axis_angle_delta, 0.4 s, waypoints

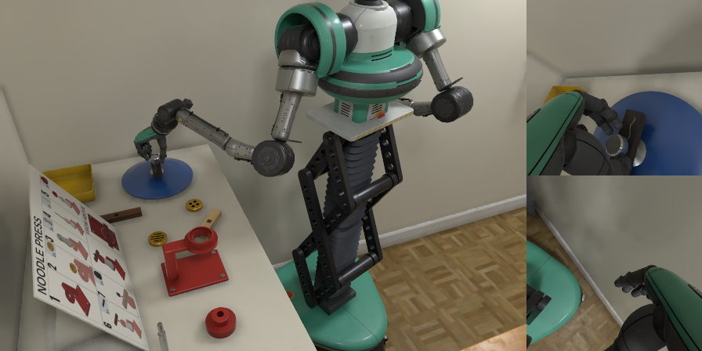R 134 -198 820, -42 -1 -91, 91 3 -42, 96, tips 15 -12 123, 21 106 124, 4 106 125, -13 107 122, -28 104 102. L 346 517 964, -1 0 -100, -90 -43 1, 36, tips 14 -22 125, 23 -72 125, 6 -73 125, -10 -41 63, -22 -40 56. Base. Camera -757 959 1711, 63 -51 -58, -62 -79 1

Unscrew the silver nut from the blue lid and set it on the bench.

right position: 0.0 0.0 0.0
left position: 0.0 0.1 0.0; rotation: -0.01 -0.01 -1.00 50.1; gripper: 3.6; thumb: 0.0 0.0 -0.1; index: 0.0 0.0 0.0; middle: 0.0 0.0 0.0; ring: 0.0 0.0 0.2; little: 0.1 0.0 0.4
base: 0.0 0.0 0.0
